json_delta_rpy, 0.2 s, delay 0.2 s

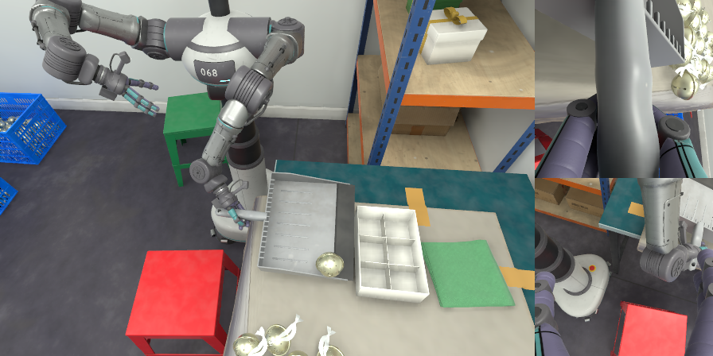R 303 -82 356, -20 71 -67, 93 36 10, 83, tips 0 -50 96, 8 49 97, -8 49 97. L 454 117 91, 58 63 -52, 72 -10 68, 0, tips 0 -4 90, 8 7 93, -8 16 89. Camera 817 271 776, -59 -14 -79, -14 99 -7

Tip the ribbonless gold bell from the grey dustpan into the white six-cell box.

{"left": {"position": {"x": -18.2, "y": 0.1, "z": -0.6}, "rotation": {"roll": 0.3, "pitch": -1.4, "yaw": -0.1}}}
